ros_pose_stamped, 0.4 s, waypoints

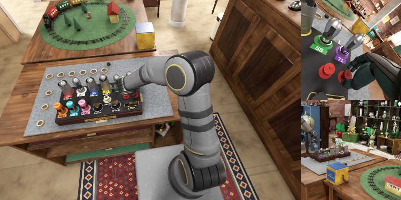R 495 160 87, 0 0 -100, 92 -39 0, 32, tips 12 17 105, 18 62 105, 3 61 105. Base. Head -9 56. Camera 10 149 724, 55 -8 -83, -15 -99 0
pose: {position: {x: 0.4946, y: 0.1595, z: 0.0868}, orientation: {x: 0.835, y: 0.550, z: 0.000, w: 0.002}}
gripper: {position: 0.0318}
thumb: {thumb_x: 0.0122, thumb_y: 0.0171, thumb_z: 0.1045}
index: {index_x: 0.0182, index_y: 0.0616, index_z: 0.1052}
middle: {middle_x: 0.0033, middle_y: 0.0615, middle_z: 0.1053}
base: {forward: 0.0000, left: 0.0000, turn_left: 0.000}
head: {pan: -0.150, tilt: 0.980}

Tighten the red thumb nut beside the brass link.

pose: {position: {x: 0.4924, y: 0.1604, z: 0.0879}, orientation: {x: 0.578, y: 0.816, z: 0.002, w: 0.001}}
gripper: {position: 0.0322}
thumb: {thumb_x: 0.0123, thumb_y: 0.0171, thumb_z: 0.1045}
base: {forward: 0.0000, left: -0.0001, turn_left: 0.000}
